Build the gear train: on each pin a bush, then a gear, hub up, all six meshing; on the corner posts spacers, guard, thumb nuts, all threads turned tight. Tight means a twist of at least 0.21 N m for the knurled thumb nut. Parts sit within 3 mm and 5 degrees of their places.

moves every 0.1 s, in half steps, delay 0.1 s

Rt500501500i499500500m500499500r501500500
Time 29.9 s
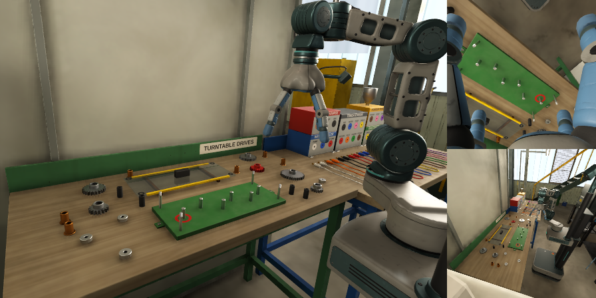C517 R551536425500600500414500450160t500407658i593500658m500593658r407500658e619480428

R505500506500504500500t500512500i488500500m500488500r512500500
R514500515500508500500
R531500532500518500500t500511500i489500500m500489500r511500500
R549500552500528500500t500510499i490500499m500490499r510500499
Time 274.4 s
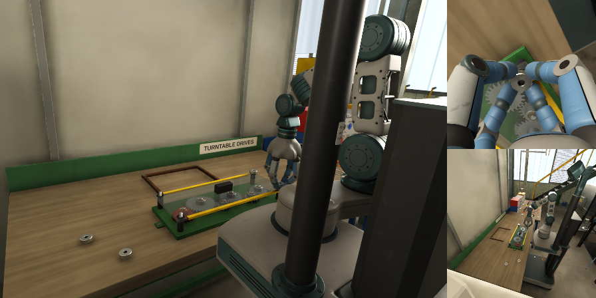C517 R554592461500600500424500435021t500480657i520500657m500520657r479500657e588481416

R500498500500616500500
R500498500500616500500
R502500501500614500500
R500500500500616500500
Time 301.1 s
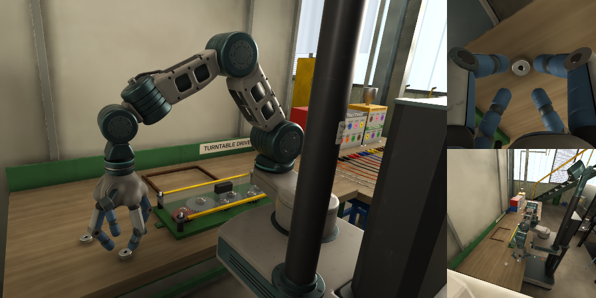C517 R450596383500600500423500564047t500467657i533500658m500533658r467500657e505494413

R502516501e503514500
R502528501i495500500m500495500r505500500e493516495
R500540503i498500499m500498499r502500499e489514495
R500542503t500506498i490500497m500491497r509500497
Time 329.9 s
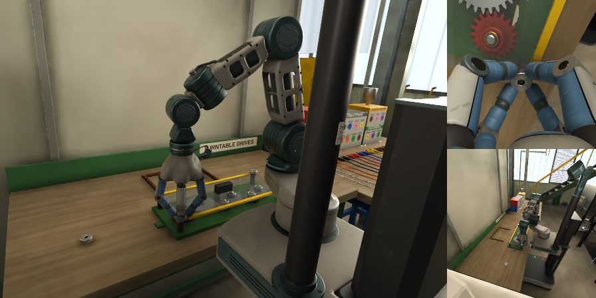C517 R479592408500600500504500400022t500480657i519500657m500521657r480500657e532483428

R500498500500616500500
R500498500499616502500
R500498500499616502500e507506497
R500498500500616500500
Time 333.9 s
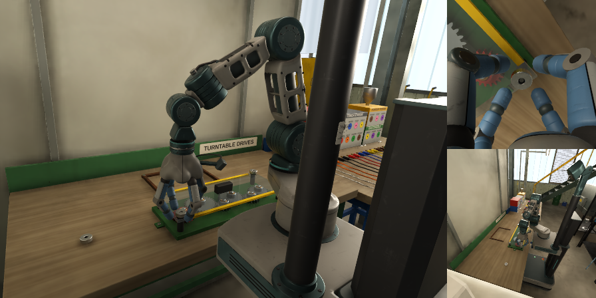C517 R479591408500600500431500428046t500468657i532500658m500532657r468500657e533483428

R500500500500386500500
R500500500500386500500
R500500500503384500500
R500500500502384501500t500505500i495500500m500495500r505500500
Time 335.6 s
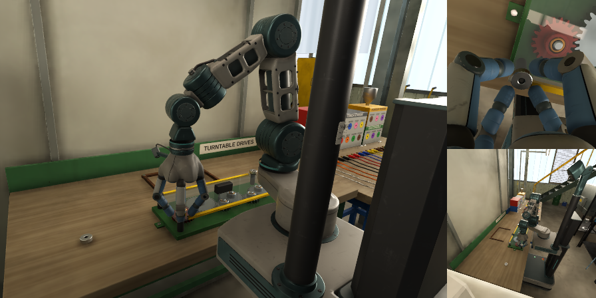C517 R479592408500600500599500513031t500475657i525500658m500525658r475500657e531482429

R500502500500512500500t500505500i494500500m500495500r505500500
R500500500500548500500t500501500i495500500m500499500r505500500e504506498
R500500500500586500500i499500500r502500500
R503500500500608500500t500506497i491500495m500490495r508500496
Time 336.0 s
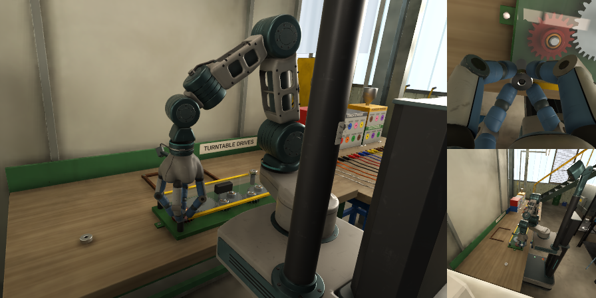C517 R479592408500600501599500490026t500478658i521500659m500523658r478500658e531482429

R500502500500614500500t500512494i483500491m500482491r516500491
R500500500499614502500t500516491i476500486m500476487r522500487
R500498500499614502500t500515492i477500487m500477488r521500488
R500498500500614500500i478500488
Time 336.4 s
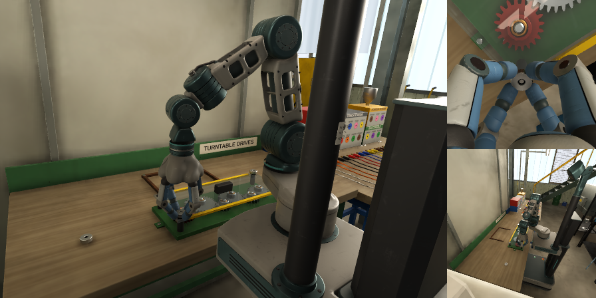C517 R479592408500600500562501421022t500480657i520500657m500521657r480500657e532483428

R500498500500614500500t500514493
R500498500500614500500
R500498500499614502500e507506497
R500498500500614500500
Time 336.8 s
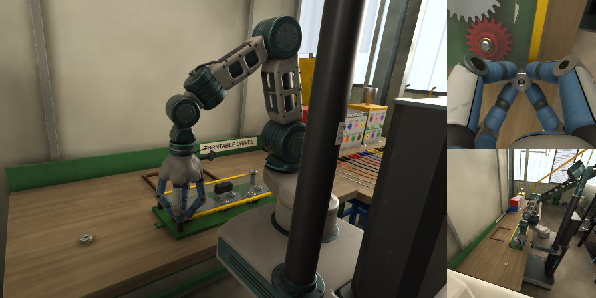C517 R479592408500600500485500401022t500480657i520500657m500521657r480500657e532483428

R500498500500614500500
R500498500500614500500
R500498500500614503500
R500498500500614503500
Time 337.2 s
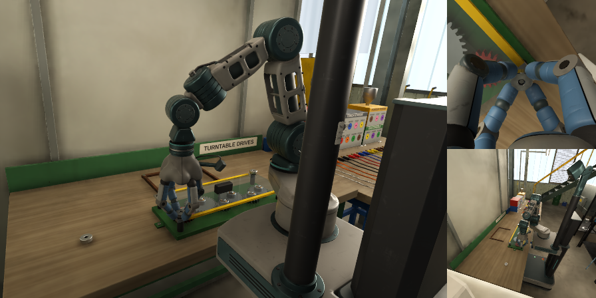C517 R479592408500600500418500443022t500480657i520500657m500521657r480500657e533484428

R500498500500614500500
R500498500498614499500
R500498500500614500500e508508496
R500498500500614500500
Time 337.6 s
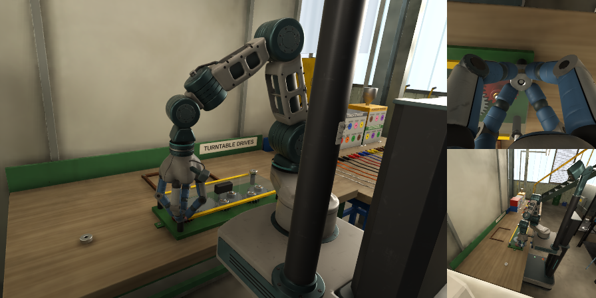C517 R479592407500600500402500519021t500480656i520500657m500520657r479500657e533484428

R500498500499608502500
R499498502500572500500
hold
hold
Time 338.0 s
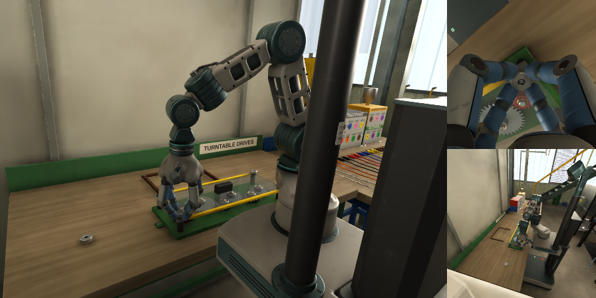C517 R479592407500600500430500572021t500480656i520500657m500520657r479500657e534485427

hold
R500500500499548502500t500519490i469500480m500470481r530500481
R500500500499594502500t500521489i467500478m500468479r533500479
R500498500500614500500i467500478m500467479
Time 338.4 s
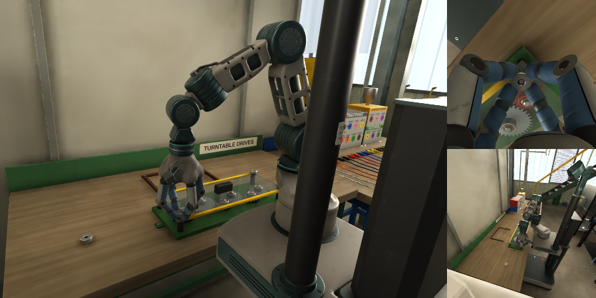C517 R479592407500600500447500585021t500480656i519500657m500520657r480500657e534485427

R502498501500616500500t500521488m500467478
R504500501500618500500i469500480r534500478
R502500501500612500500i468500479
R503500502500572500500t500520490r534500477
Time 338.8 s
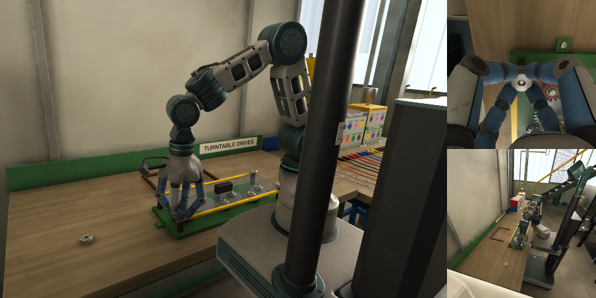C517 R478592407500600500524500597021t500481656i519500657m500521657r480500657e535486427

R504500501500530500500
Rt500520489i471500480
hold
R504500498
Rt500511495i484500491m499482491r519500490
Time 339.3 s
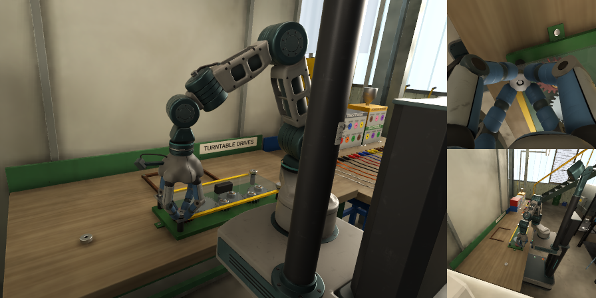C517 R478592408499600500544500590021t500481656i517500656m500520657r478500657e535486427

Rt500500501i499500500m500499500r499500500
Rt500498500i502500500m500502500r498500500
R504498498t500496500i504500500m500504500r496500500
R503492500t500490499i511500499m500509499r491500499
R503480500t500489500i512500500m500510499r492500500
R490464498500490500500t500493500m500507500r495500500
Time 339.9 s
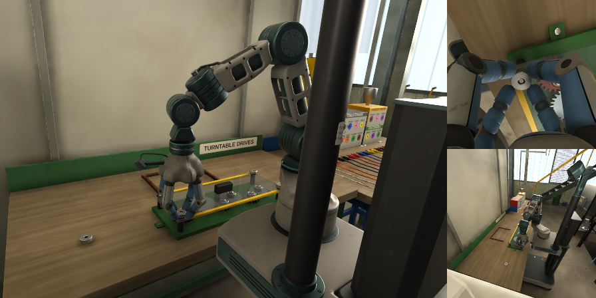C517 R479591408500600500545500589030t500476657i523500657m500525657r474500657e536486427

R470448494500470500500t500497501i505500501
R448448490501448498500t500498501i503500501m500502501r498500500
R436464487501426498500e454512492
R421484484501416498500
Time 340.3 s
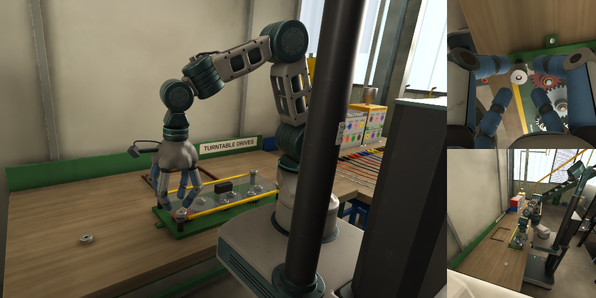C517 R473582406500600500526500596045t500468657i532500657m500532657r468500657e535485427

R407494479500416500500t500499500i501500500m500501500
R396500478500418500500
R393502478500420500500
R397502479500418500500
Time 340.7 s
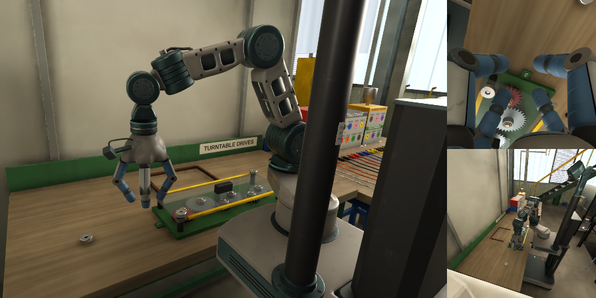C517 R455580402500600500468500595048t500467658i533500658m500533658r467500657e519490424

R400506479499412502500
R406514480499410502500
R417524483500414503500
R432542486500420503500e438546481
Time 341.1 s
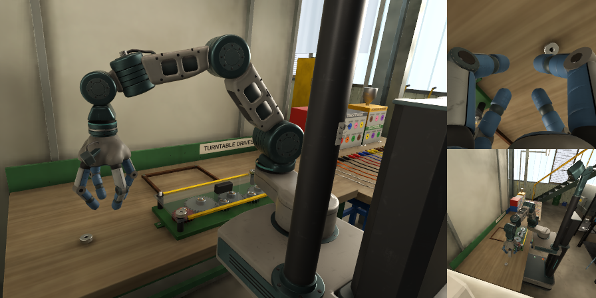C517 R434581398501600500419501558048t500467658i534500658m500533658r467500657e500496420

R446562489500428503500
R465564495500442500500
R483550496500460500500
R497530498500478503500
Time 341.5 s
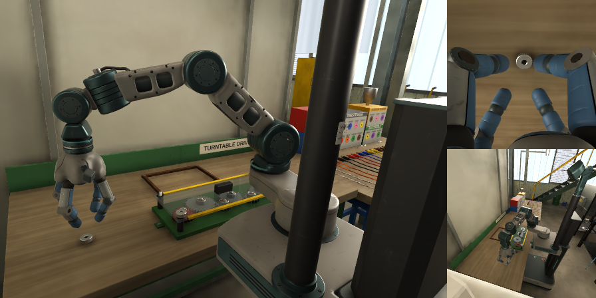C517 R422592396501600500401501511048t500467658i534500658m500533658r467500657e488505416

R502512501500492503500
hold
R500500500
hold
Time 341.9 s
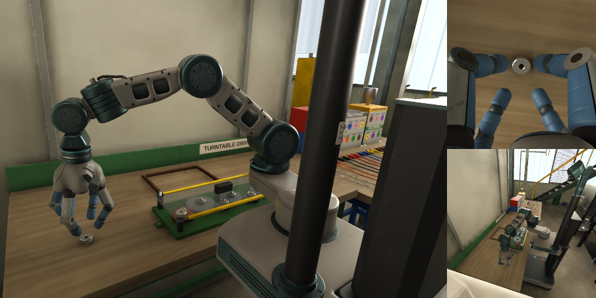C517 R422596395500600501400500501048t500467658i534500658m500533658r467500657e487507415

R502500501t500505500i495500500m500495500r505500500
R502510501
R503522500t500505500i495500500m500495500
R503536500t500502499i497500499m500497499r502500499
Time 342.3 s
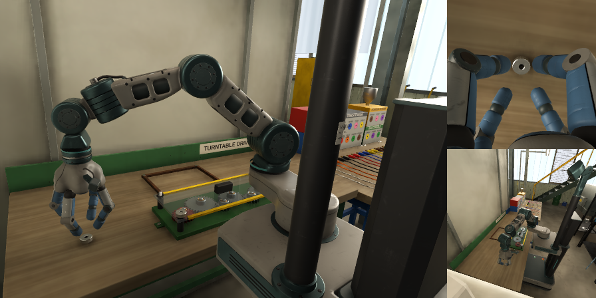C517 R422596396500600501400500501042t500470658i531500658m500531658r470500657e487507416

R501544498t500506498i490500497m500490497r509500497
R500540500t500503499i496500499m500496499r504500499
R500528500t500507498i489500496m500489496r511500496
R502514501t500498501i503500501m500503501r497500501
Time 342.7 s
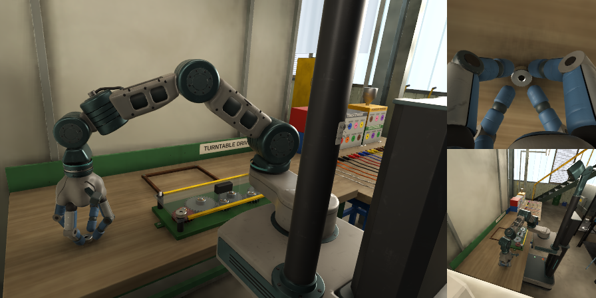C517 R422605395500600501400500501029t500475656i524500656m500523656r476500656e485510415

Rm500504502r497500502
Rt500496502i506500503m500506503r495500503
Rt500502501i499500502m500499502r501500502
Rt500503501i497500501m500497501r504500501
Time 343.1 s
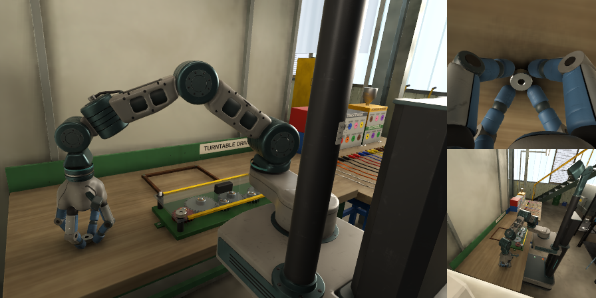C517 R422606395500600501400500501031t500474657i525500657m500525657r475500657e485510415

Rt500505500i496500500m500495500r505500500
R500504500498500499500t500505500i494500500m500494500r506500500
Rt500505500i495500500m500494500r506500500
R500504500t500500499i498500500m500499500r501500500
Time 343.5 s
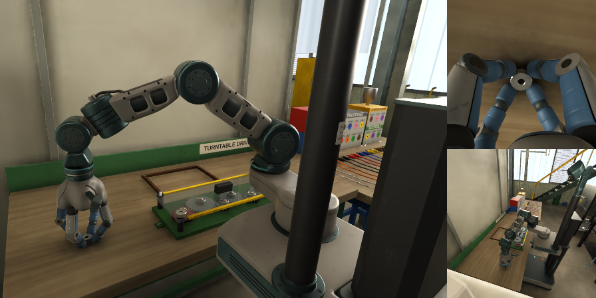C517 R422606395500600500400500501025t500478658i522500658m500522658r478500658e485510415

Rt500506496i492500495m500490495r509500495
Rt500512494i483500491m500482490r518500490
Rt500516492i477500487m500476486r524500486
Rt500515493i478500488m500477487r523500487
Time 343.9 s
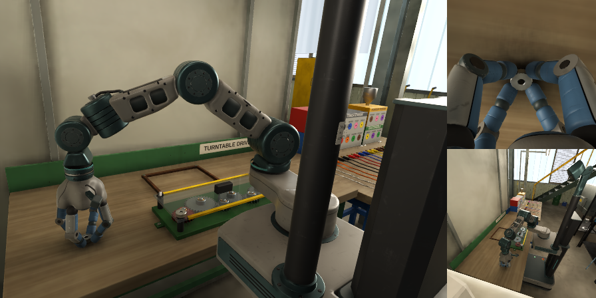C517 R422606395500600500400500501023t500479657i520500657m500521658r479500657e485510415

Rr522500488
Rm500478488
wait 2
R502490501
R502474501500494500500
R500444500500472500500
